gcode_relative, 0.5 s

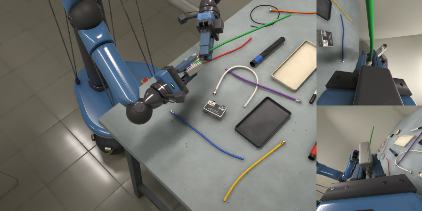R 568 -160 224, 16 98 12, 70 -3 -71, 24. L 573 -107 222, 49 -83 -26, -20 -40 89, 21. Base. Camera 876 -720 932, -35 44 -83, 79 61 -1

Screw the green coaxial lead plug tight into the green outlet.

T1 G91 G1 X0.0 Y0.0 Z0.0 A0.0 B0.0 C0.0 S0.9
T2 G91 G1 X-0.2 Y-1.1 Z1.4 A-12.4 B-23.3 C-10.7 S21.4
